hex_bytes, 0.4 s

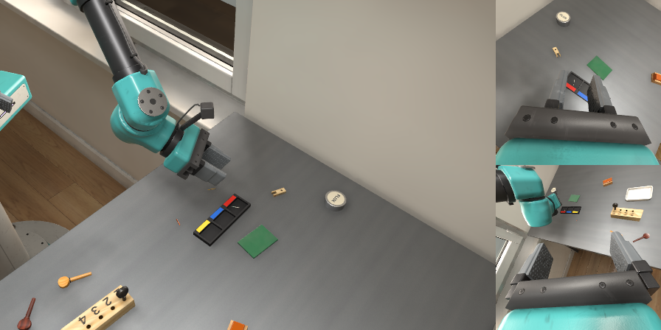R -385 513 540, 88 47 -11, -24 21 -95, 94. L -15 669 617, 84 53 -13, -16 1 -99, 35. Camera 786, 5 73 69, 100 -6 0

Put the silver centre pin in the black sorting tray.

8008007FF80080080000080A8017C97FA808802029
